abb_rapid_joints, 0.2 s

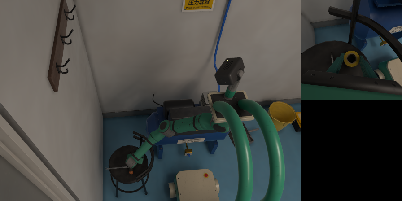R joints -58 48 -104 50 -138 86 152, 203 506 486, 53 -23 -82, -40 -92 0, 61. Camera -672 532 2543, 57 -7 -82, -10 -99 2
MoveAbsJ [-58.1,48.1,-103.5,49.9,-137.6,86.1,152.4], vmax, fine, tool0;
g_MoveTo 60.6;

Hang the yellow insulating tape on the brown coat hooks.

MoveAbsJ [-54.6,49.7,-104.4,56.8,-137.8,90.1,153.7], vmax, fine, tool0;
g_MoveTo 50.7;
